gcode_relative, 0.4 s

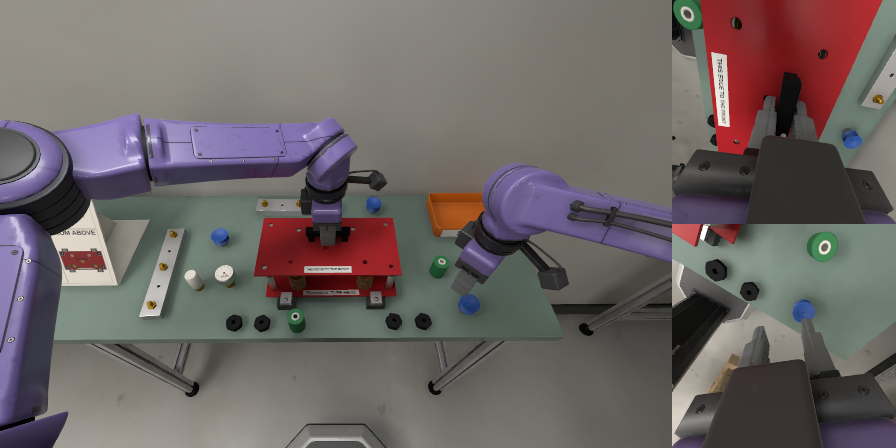R 391 -236 146, 0 0 -100, 71 -70 0, 39. L 494 15 139, 0 0 -100, 100 0 0, 20. Base. Head 0 52. Camera 126 -1 637, 62 0 -78, 0 -100 0

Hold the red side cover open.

T2 G91 G1 X-25.6 Y79.2 Z5.6 A0.0 B0.0 C0.0 S0.4
